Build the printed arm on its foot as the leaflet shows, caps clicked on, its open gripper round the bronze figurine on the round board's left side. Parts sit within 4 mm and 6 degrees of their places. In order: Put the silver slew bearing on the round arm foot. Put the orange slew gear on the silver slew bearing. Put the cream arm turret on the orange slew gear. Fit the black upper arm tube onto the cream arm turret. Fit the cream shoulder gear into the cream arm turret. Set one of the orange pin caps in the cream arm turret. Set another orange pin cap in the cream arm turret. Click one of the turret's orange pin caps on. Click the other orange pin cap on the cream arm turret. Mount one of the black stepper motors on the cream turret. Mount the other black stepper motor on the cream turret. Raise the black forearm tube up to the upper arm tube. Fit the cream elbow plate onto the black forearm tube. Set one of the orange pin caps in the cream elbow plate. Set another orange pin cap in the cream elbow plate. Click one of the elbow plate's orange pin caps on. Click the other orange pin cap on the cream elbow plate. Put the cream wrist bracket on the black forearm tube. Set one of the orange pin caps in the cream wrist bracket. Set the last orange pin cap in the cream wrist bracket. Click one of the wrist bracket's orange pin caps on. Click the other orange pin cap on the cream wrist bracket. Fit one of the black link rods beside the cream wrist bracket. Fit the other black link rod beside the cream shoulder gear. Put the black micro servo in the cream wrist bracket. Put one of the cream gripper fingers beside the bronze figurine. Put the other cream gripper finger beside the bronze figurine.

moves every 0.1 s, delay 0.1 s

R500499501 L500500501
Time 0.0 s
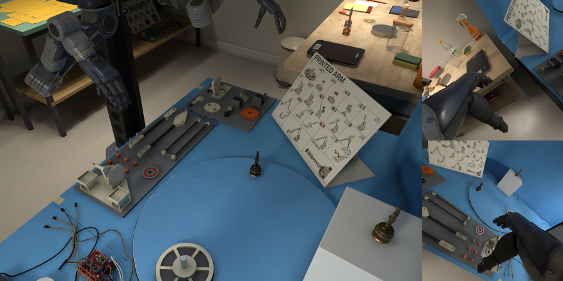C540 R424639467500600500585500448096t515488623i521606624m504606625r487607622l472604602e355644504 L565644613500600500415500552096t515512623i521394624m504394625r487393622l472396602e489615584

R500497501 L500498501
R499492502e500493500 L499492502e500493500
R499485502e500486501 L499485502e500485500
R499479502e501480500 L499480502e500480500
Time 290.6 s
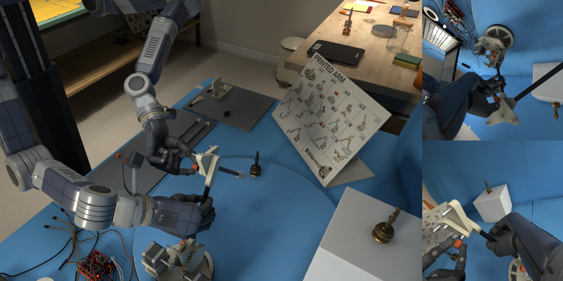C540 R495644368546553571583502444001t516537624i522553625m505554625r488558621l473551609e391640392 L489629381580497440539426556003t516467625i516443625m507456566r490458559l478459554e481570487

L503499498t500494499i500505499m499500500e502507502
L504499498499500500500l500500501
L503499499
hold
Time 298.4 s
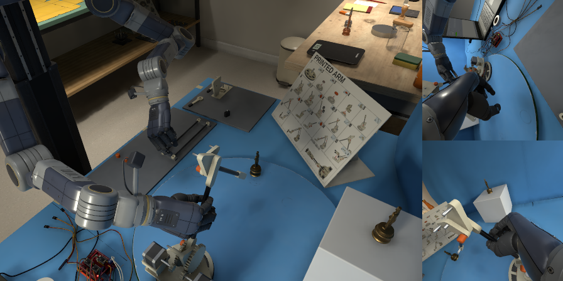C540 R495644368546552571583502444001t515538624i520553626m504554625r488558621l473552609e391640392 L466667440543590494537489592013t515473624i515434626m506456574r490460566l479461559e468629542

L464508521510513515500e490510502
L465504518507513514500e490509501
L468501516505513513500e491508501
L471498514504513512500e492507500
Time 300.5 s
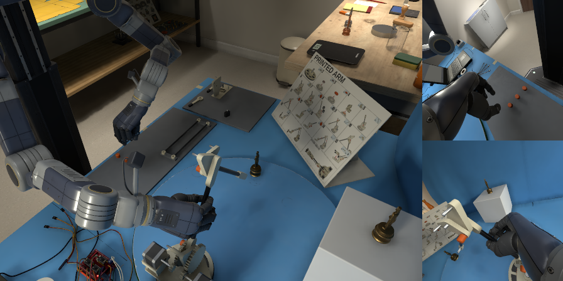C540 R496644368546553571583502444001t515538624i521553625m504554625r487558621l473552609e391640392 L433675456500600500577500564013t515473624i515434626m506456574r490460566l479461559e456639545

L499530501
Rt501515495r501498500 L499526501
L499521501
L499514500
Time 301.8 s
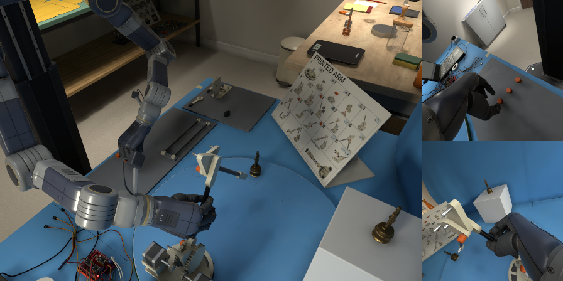C540 R496644368546552571583502444001t515538624i521553625m504554625r488557622l473552609e391640392 L433693456500600500577500564013t515473624i515434626m506456574r490460566l479461559e451641546

L499512500
L499507501
L499503501
hold
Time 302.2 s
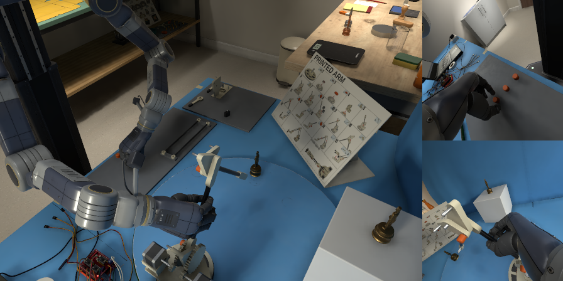C540 R496644368546552571583502444001t515538624i521553625m504554625r488557622l473552609e391640392 L433698456500600500577500564013t515473624i515434626m506456574r490460566l479461559e450642546

hold
Lt500496500i500505500
Lt500495500i501506500
Li501507500
Lt500496500i501507500
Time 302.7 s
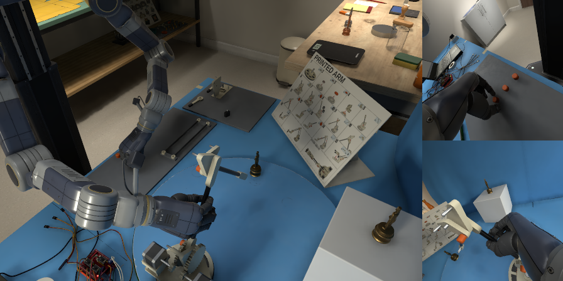C540 R496644368546552571583502444001t515538624i521553625m504554625r488557622l473552609e391640392 L433698456500600500577500564006t515468624i516439626m506456574r490460566l479461559e450642546

Lt499496500i500506500
Lt500499500i500503499
Lt501495498i501506497m500500499r500500499l500500499
Rt502515494m500497499r500497499l500499500 Lt501490497i502510496m500500497r500500497l500500497
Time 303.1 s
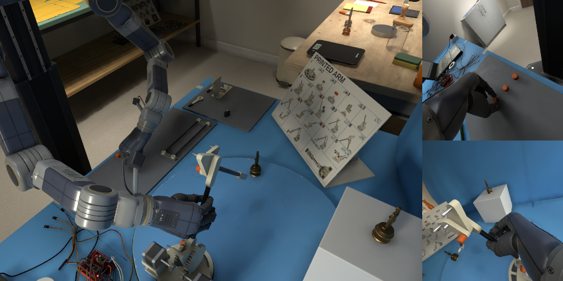C540 R495644368546552571583502444001t515538624i521553625m504554625r488557622l473552609e391640392 L433698456500600500577500564005t515468625i516442626m506456574r490460566l479461559e450642546

Lt501488496i502511496l501500497
L499498501m500500497r500500497
L499495501m500500497r500500497l501499498
L500490500m500500497l500500498
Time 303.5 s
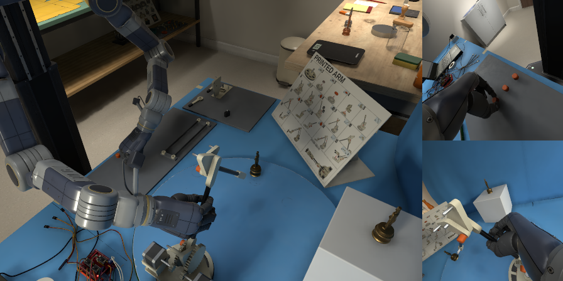C540 R496644368546553571583502444001t515538624i521553625m504554625r487556622l473552609e391640392 L433697456500600500577500564003t515467624i516442625m506456571r490460562l479461556e450642546

L500485499499500499500m500500497r500500497l500500498
L502478496498500497500m500500497r500500497l500500498
L505474493498501495500
L509472487496501491500m500500497r500499497l500499498
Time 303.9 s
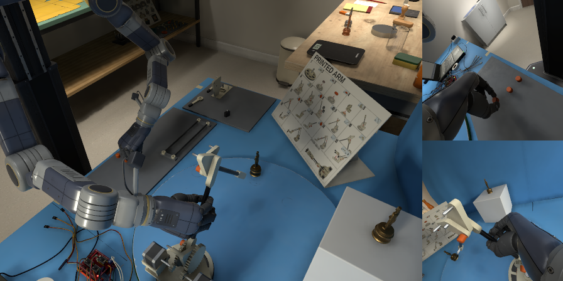C540 R495644368546553571583502444001t515538624i521553625m504554625r487556622l473552609e391640392 L435688454504600498577498563003t515467624i516442625m506456567r490460559l479460553e453641545

L513472482494502488500
Rr501496498l500498499 L515472478493503486500t502489497m500500497l500499498
L517472476492503484500
L518472475491502484500m500499498r499499499l500499499
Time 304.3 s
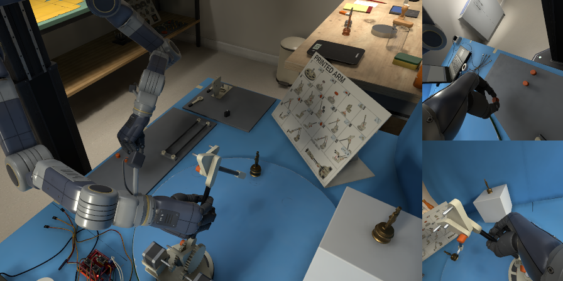C540 R496644368546553571583502444001t515538624i521553625m504554625r488556622l473552609e391640392 L441677445521597489578490561003t515467624i516442625m506456564r490459557l478459552e460638538

L518473475491502484500
L518473475492503484500
L518473475492503483500
L518473475491502483500
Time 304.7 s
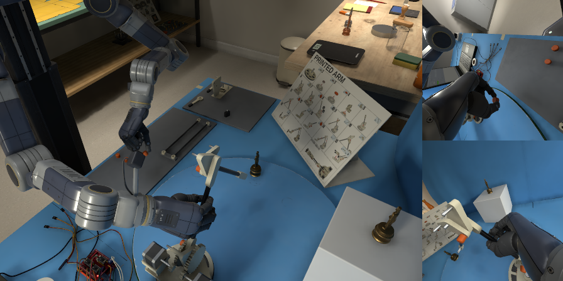C540 R496644368546553571583502444001t515538624i521552625m504554625r488556621l473552609e391640392 L451664433543587476577478560004t515467624i516442625m506455563r490458556l478458551e467633529

L518473475491503484500
L518473475492503484500
L519474475492503483500
L519474475491503483500
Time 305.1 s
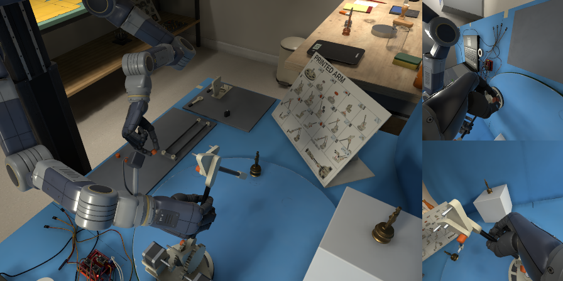C540 R496644368546553571583502444001t515538624i521552625m504554625r488556621l473552609e391640392 L461650419564567462572466561004t515467624i516442625m506455563r490458556l478458551e473628520

L519474475491502484500
L518474475491503484500e510485486
L519474475492503483500
L519474475492503483500
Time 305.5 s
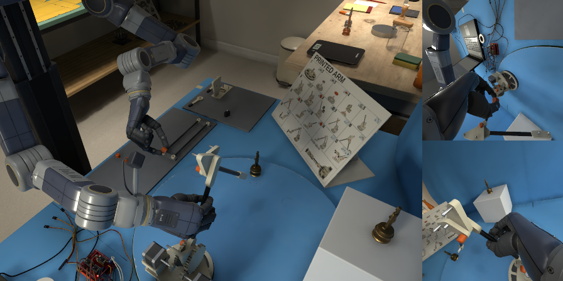C540 R496644368546552571583502444001t515538624i521552625m504554625r488556621l473552609e391640392 L469640408575547453566458563004t515467624i516442625m506455563r490458556l478458551e477621514

L519474475491503484500
L520474475491503484500
L520475476492503484500
L519477477493502485500
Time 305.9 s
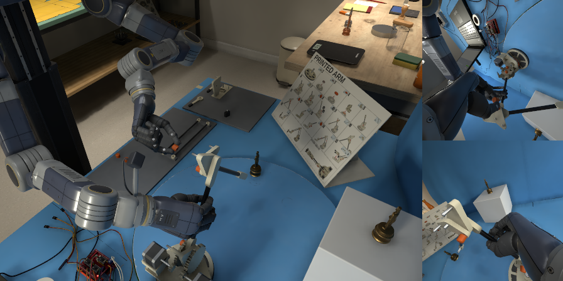C540 R496644368546553571583502444001t515538624i521552625m504554625r488556621l473552609e391640392 L478627396581521446557451566004t515467624i516442625m506455563r490458556l478458551e479617508

L519480478493502488500
L517485482495502491500
L514491487497501494500
L509495492498501497500
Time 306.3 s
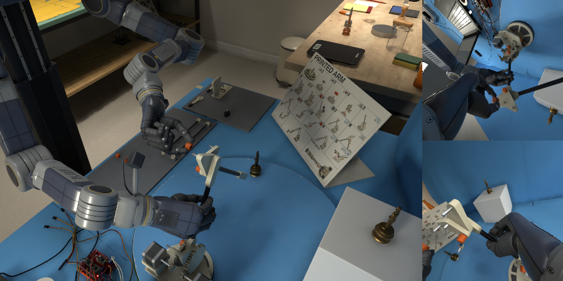C540 R496644368546552571583502444001t515538624i521552625m504554625r488556621l473552609e391640392 L487619386582503442550447569004t515467624i516442625m506455563r490458556l478458551e480614504

L506498497
L502499500
L500499501
hold
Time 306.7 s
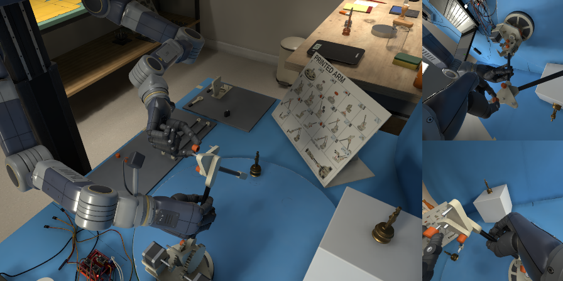C540 R495644368546552571583502444001t515538624i521552625m504554625r488556621l473552609e390640392 L489618384581501442550448569004t515467624i516442625m506455563r490458556l478458551e480613504

hold
L503507503498501498500
L507512504497502497500
L506509503
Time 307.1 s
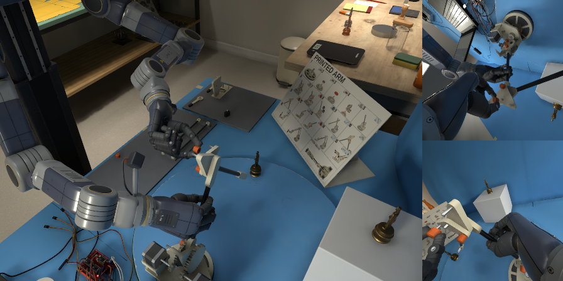C540 R495644368546552571583502444001t515538624i521552625m504554625r488556621l473552609e391640392 L491622385580498441550448569004t515467624i516442625m506455563r490458556l478458551e479616506

L503503500
L502499499
L502498499
L504499498
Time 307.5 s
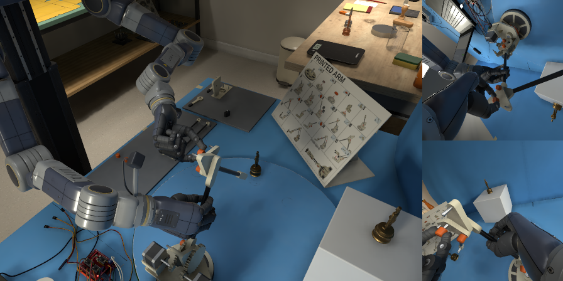C540 R495644368546552571583502444001t515538624i521552625m504554625r488556621l473552609e391640392 L492622384580498440550448569004t515467624i516442625m506455563r490458556l478458551e479616506

L505499498
L503499499
Rt501515495i499493497
L499499501
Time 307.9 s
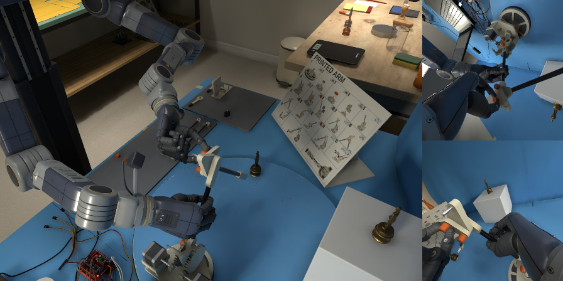C540 R496644368546552571583502444001t515538624i521553625m504554625r488556621l473552609e391640392 L494622383580498440550448569004t515467624i516442625m506455563r490458556l478458551e479615506

hold
Lt502491498i501508498r500499500
Lt500497499i500503499
Lt500501500i500499500r500501500
Lt500502500i500498500r500501500
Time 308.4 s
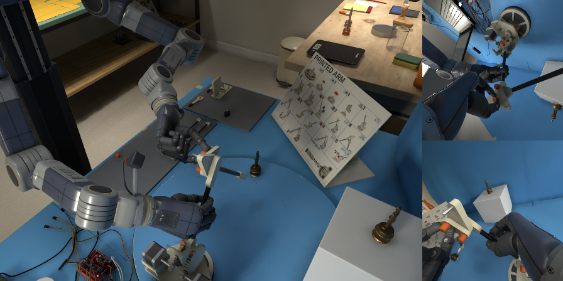C540 R496644368546552571583502444000t515538624i521553625m504554625r488556621l473552609e391640392 L494622383580498440550448569005t515468624i516441626m506455563r490458556l478458551e479615505

Lt500503500i500497500
Lt500503500i500497500
hold
Lt500501500i499497500m500500501r500500501l500500501
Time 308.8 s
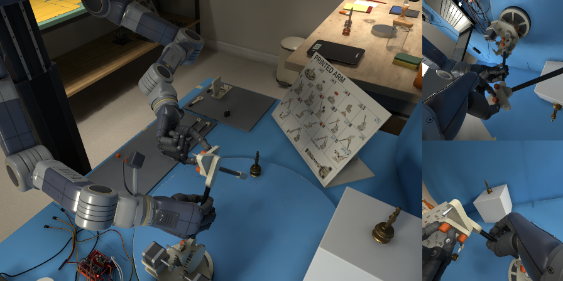C540 R495644368546552571583502445001t515538624i521553625m504554625r488556621l473552609e391640392 L494622383580498440550448569010t515471624i516438626m506455563r490459556l478458551e479615505

Lt500499500
L497499503t500499500
L493500505500501500500i500499500
L487500510m500500502r500500502l500500501
L482499514m500502506l501503503
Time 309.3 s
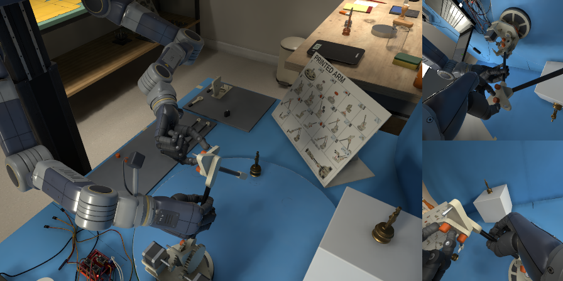C540 R496644368546552571583502445001t515538624i521553625m504554625r488556621l473552609e391640392 L492622384580498440551448569010t515471624i516436626m507455564r490459557l478458552e479617507

L482499515t500501500m500501504r500501506l501501503
L484500512m500503505r500500504l501503504
L491500507m500501504r500500503l501502503
L497500503r500500502l501501503
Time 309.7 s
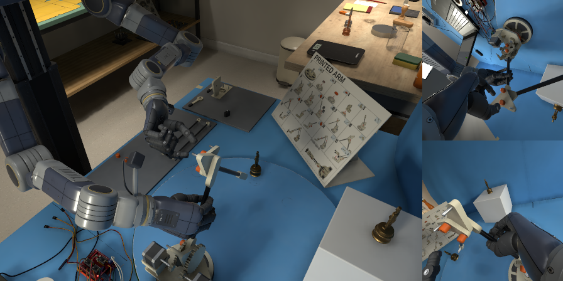C540 R495644368546553571583502445001t515538624i521553625m504554625r488556621l473552609e391640392 L485622389580498440551448569010t515471624i516436626m507457570r490459562l478461556e478620510

Lm500500502r500500502
Lm500499502r500500502
Li499499500r500500502l500500501
Lt500504501i500493501m499499505
Lt499516502i501481502m498495523
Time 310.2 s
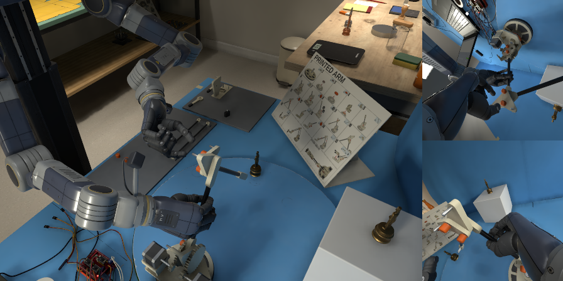C540 R495644368546553571583502444001t515538624i521553625m504554625r488556621l473552609e391640392 L485622390580498440551448569012t515472624i515434626m506457574r490459565l479462559e478620510

Lt500530501i504470501m497472544
Lt500535498i508467498m500451546
Lt501527497i506477497m501443529l500499501
Li505489497m501461508
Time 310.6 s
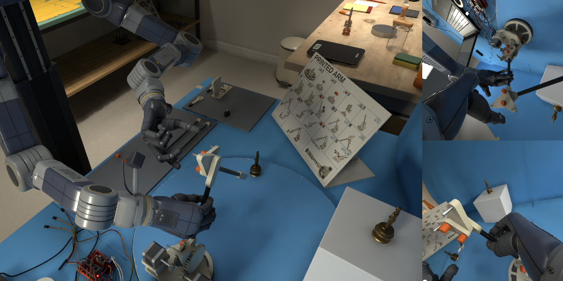C540 R495644368546552571583502444001t515538624i521553625m504554625r488556621l473552609e391640392 L485622390580498440551448569094t515510624i523396625m505405626r490459566l478461559e478620510

Lm501481500
Li501498499
Rt501519493i499491497m501496498r500495498l501498500
Rt503531485i499484493m501492496r500494497l501498499 Le494509499
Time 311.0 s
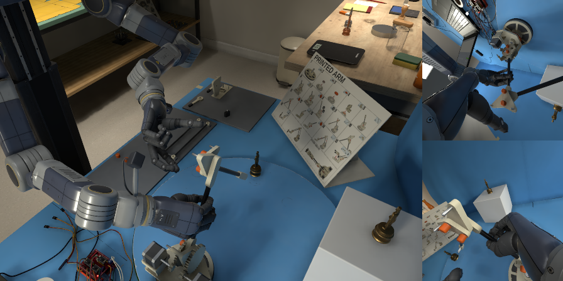C540 R495644368546553571583502444000t515538624i521553625m504554625r487556621l473552609e391640392 L485622390580498440551448569096t515512623i524399626m506394626r490459566l478461560e478620510

Rt505538478i498479490m501490495r501492496l501497499 Le486520498
Rt505538478i497479489 L498499501e481525497
Rt505538478i494479489r501493497 Le479524496
Ri496479489l502496499 Le478523496
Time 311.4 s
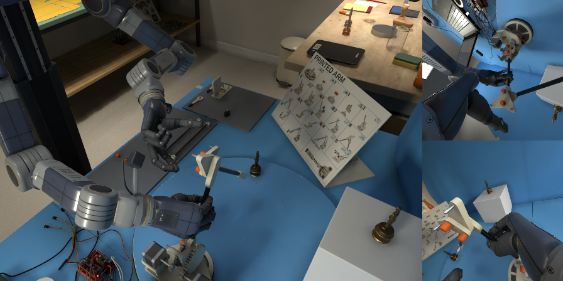C540 R496644368546553571583502445000t515540623i521551625m505552624r488556621l472553609e391640392 L484622390580498440551448569096t515512623i524399626m506394626r490459566l478461560e470630509

Rt503524489i499487494m500495498r500496498l502498499 L500500504500499500500t500488502i500504500m500506500e480520497
Rt501504499i500498499m500499500r500499500l501500500 L500501508499498502500t500483502i500509500m500511500e486514502
Rt500499500i501501500m500501500r500501500l500501500 L501501514498496504500m500511500
Rt500497500i500502500m500503500r501502500l500502500 L502503523497494506500t499490500m500511500
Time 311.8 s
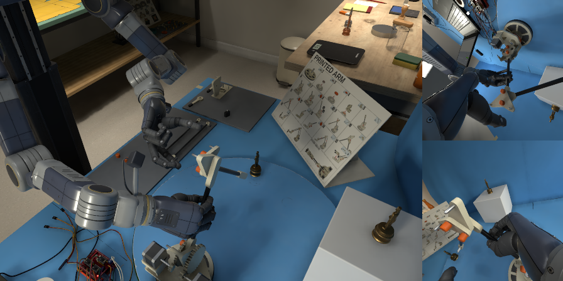C540 R495644368546553571583502445000t515538624i522553625m505553625r487557621l473553609e391640392 L485623393582500442550450571077t516498625i523408627m506404626r490459566l478461560e463637510

Rt500497499i501503499m500504499r500503500l499505500 L502504531495492508500t499491500i500506499m500511500
Rt500494500i500508500m500507500r500505500l500509500 L503505538494490510500t500490500i500509500m500512500
Rt500484500i500517500m500515500r500514500l500519500 L504506542494488512500t500490500i500510500m500512500
Rt501476501i499523501m499521501r500518500l499519501 L504507543494488512500t500492500i500510500m500512500
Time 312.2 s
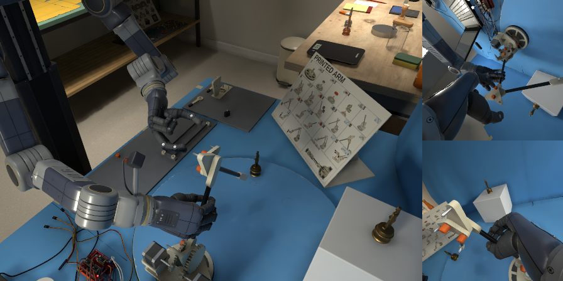C540 R495644368546552572583503444015t515531623i522562625m505561625r487563621l472563609e390640392 L487626409588509454546464581055t515487625i523416626m506417626r490459566l478461560e452646519

Rt500479500i499522500m499522500r500521500l500519500 L505507544494488512500t500492500i500511500m500512500
Rt500487500i499514500m499515500l501512500 L505507544494487512500t500491500i500512500m500513500
Rt500495500l501508499 L505507544494487512500t500490500i500513500m500508500
Rl500506499 L505507544494488512500t500495499i500507499m500506499
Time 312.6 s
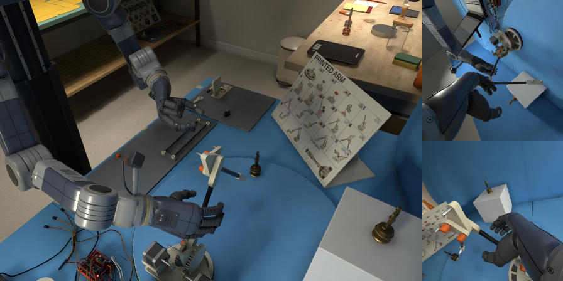C540 R495644368546552572583503444057t515510624i521583625m504583625r487584621l473583610e391640392 L490630429593522470535480591030t515477625i524430626m506432626r490459566l478461560e432653527

L505506544494488512500t500495499i500506499
Rl500502500 L505506544494487512500t501493498i500504499m500505499l501500499
L505507544495488512500t500499500i500501500m500501500l501500500
L505507544495488512500t501493498i500503499m500503499l500500499
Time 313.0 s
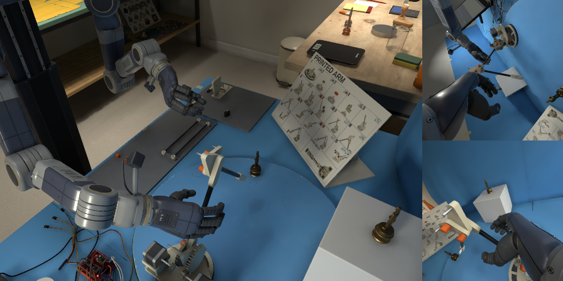C540 R495644368546552572583503444058t515510624i521583625m504583625r487584621l472586609e391640392 L492633448591538484520493598018t515470624i524436625m506437625r490459566l479461559e408655524

L506507544494488512500t502481494i499510497m500509496r500500497l500500498
L506508544494488512500t500499500i500500501m500501500r500501500l500501500
L506507544494488512500t500493498i499503499m500503499r500500499l500500499
L506507545494487512500t498512504i501494502m500494503r500500502l500500501
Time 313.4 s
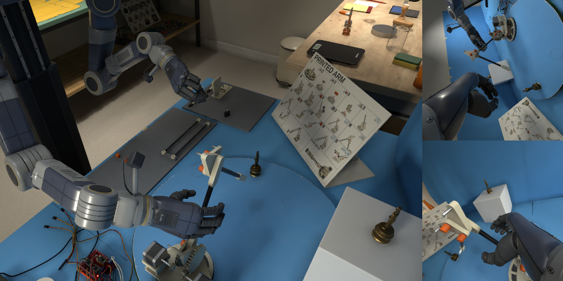C540 R495644368546552572583503444058t515510624i521583625m504583625r487584621l472586609e391640392 L495637471583555497500506600006t516462622i523440624m506440623r490460565l478461558e397653518

L506507545494487513500
L507507545495488513500
L507507545495488512500
L506507545494488512500i500499500
